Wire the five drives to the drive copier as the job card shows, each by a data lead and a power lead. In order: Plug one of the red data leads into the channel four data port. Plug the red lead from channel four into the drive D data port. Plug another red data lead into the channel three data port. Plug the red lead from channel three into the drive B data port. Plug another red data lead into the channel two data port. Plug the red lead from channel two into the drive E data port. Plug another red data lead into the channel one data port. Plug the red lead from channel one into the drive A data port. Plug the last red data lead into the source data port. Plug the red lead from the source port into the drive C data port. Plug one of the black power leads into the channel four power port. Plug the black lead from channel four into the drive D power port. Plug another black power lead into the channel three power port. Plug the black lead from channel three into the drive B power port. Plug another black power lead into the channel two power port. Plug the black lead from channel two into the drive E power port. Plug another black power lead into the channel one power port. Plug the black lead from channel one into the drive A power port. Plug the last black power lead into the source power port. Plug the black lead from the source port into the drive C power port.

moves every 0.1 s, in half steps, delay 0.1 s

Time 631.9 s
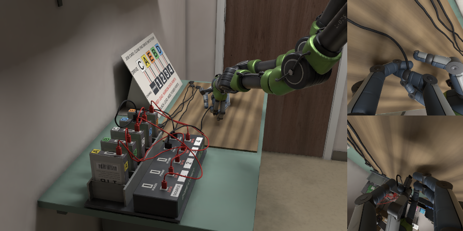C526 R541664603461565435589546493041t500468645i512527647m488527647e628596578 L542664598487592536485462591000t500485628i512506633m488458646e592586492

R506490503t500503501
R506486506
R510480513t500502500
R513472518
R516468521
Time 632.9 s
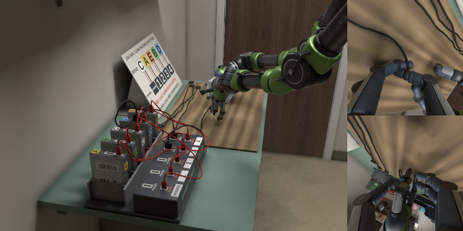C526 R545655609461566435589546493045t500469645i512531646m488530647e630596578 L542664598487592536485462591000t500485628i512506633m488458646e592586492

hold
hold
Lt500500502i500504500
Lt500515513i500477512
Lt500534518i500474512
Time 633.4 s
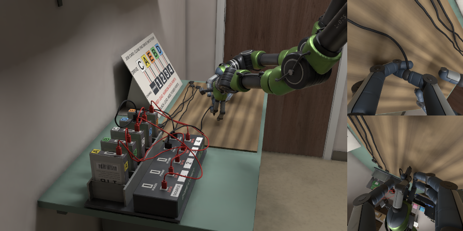C526 R545654610461565435589546493045t500469645i512531646m488530647e630596578 L542664598487592536485462591000t500484627i512506634m488458646e592586492

Lt500533517i500475510
Lt500532513i500475508
Lt500532511
Lt500531506i500477505
Lt500521501i500482501
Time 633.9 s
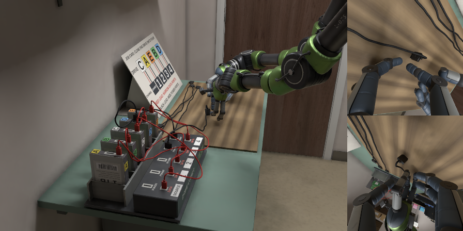C526 R545654610461565435589546493045t500469645i512531646m488530647e630596578 L542664598487592536485462591029t500516644i512482646m488458646e592586492

Lt500513500
hold
hold
hold
hold
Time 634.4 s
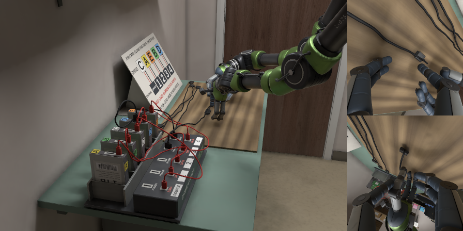C526 R545654610461565435589546493045t500468645i512531646m488530647e630596578 L542664598487592536485462591058t500536645i512464647m488458646e592586492

hold
R503478497 L501458499t500496500i500505500m500509500
R503458497 L501420499m500512500
R503438497 L500382497t500499500i500501500m500502500
R503430497501500499500 L500364492t500489497i500509498m500506499
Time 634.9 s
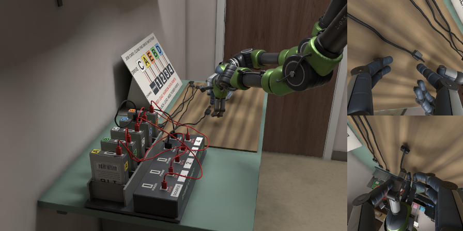C526 R545652610461565435589546493046t500468645i512531646m488530647e631596577 L542659598487592537486462591050t500533645i512467647m488464646e593587490

R500430500504502496500t500502500 L497358477500494494500t500499500i500502500m500503500
R497438503508502491500t500501500 L494362458500490489500t500492498i500507499m500508499
R494452503511504486500 L486374434501486482500t500505502i500498501m500502501
R493466504515506481500 L483388411501486476500t500504501
R490480504518508479500 L479406393500488472500
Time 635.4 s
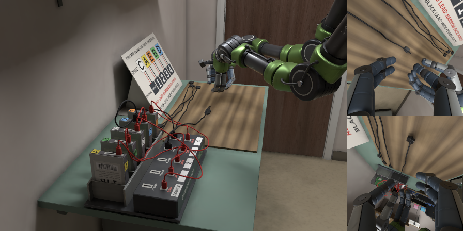C526 R545639610463570438590542494044t500469645i512531646m488530647e633597574 L541632593489593537480462590038t500526644i512473646m488471646e596591483

R489490503519508477500 L477422377500490472500t500502500
R489500503521508476500 L476436367498492473500
R489506503521510476500 L475446362500496475500
R489510503521510476500 L477456360501498479500
R487512502522510477500 L477462357503500483500
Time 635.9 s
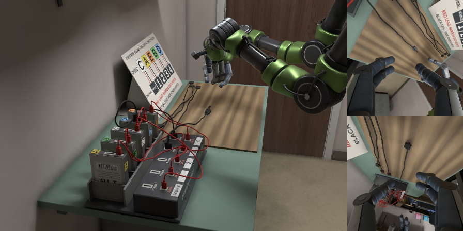C526 R543638612473582450596528493044t500469645i512531646m488530647e632598573 L536616570504593536467467588045t500531645i512470647m488470647e595595472

R489516500522510477500 L478466356501502487500
R490516502524512478500 L480468355501504490500
R490518502524512481500 L480468355501504496500
R490518502524512484500 L481470356503504500500
R490520502524510484500 L482472355501502504500
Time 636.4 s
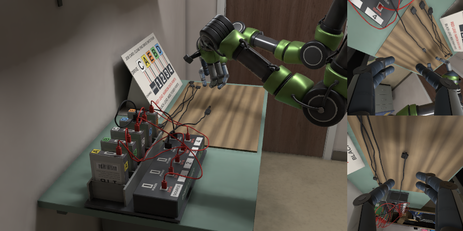C526 R541642613483592465598514489044t500469645i512531646m488530647e630598571 L531609541512592538465468588045t500531645i512470647m488470647e597598461

R492522500524510484500 L482472355502502507500
R492524500524508487500 L485472355500502511500
R494524500522508488500 L485472355499500516500
R494528500521508490500 L488472354497498520500
R496530501520506491500 L488472354497498523500
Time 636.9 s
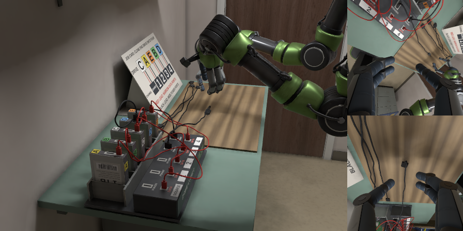C526 R539647614491598481599506484044t500469645i512531646m488530647e629598568 L528603512507592539467465588045t500531645i512470647m488470647e602600452

R497538500517504494500 L490472356495496526500
R499542501513502496500 L490472359492494528500
R500546500 L491474371492494528500
R500542500 L494476391492494526500
R500530500 L496484427493496518500
